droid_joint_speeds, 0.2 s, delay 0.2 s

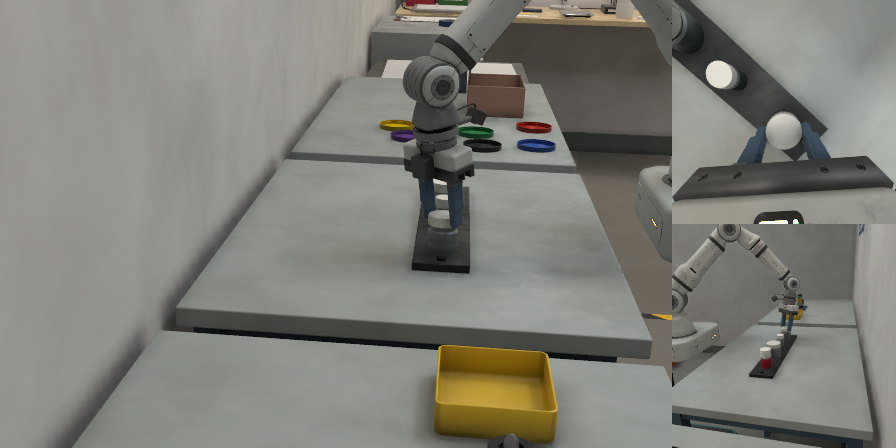R joints -27 39 99 -4 52 163, 527 225 74, -13 -13 -98, -74 68 0, 48. Torso joints 543. Base. Camera 513 1770 539, 12 -95 -30, -99 -13 2

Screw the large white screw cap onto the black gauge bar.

[0.01, 0.01, -0.05, 0.03, 0.10, -0.04, 0.61, 0.000, 0.000, 0.000, 0.00]
